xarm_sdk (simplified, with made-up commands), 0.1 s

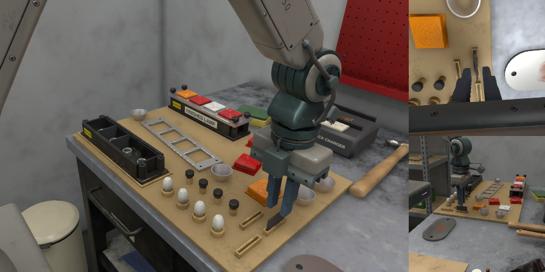R 492 -98 67, 0 -1 -100, 3 -100 1, 17. Base. Camera 109 -321 415, 60 65 -48, 75 -66 5
arm.set_servo_cartesian([492.0, -97.7, 67.2, 179.6, 0.0, 1.8])
arm.set_gripper_position(128)
base.move(0.0, 0.0, 0.0)

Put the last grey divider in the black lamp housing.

arm.set_servo_cartesian([492.1, -97.2, 61.2, 179.6, 0.0, 1.8])
